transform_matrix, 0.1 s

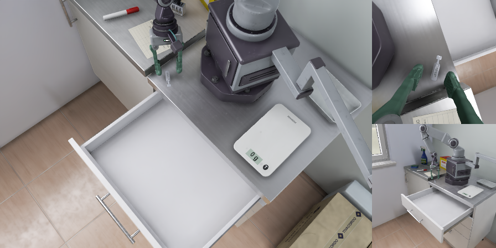R 199 -61 750, 7 36 -93, 97 -24 -2, 43. Camera 392 474 1573, -19 -38 -90, -93 38 3
matrix: 0.229 0.971 0.074 0.199 0.900 -0.240 0.363 -0.061 0.370 -0.017 -0.929 0.750; gripper: 0.043

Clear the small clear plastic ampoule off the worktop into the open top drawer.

matrix: 0.230 0.971 0.073 0.200 0.901 -0.240 0.362 -0.061 0.369 -0.018 -0.929 0.746; gripper: 0.033
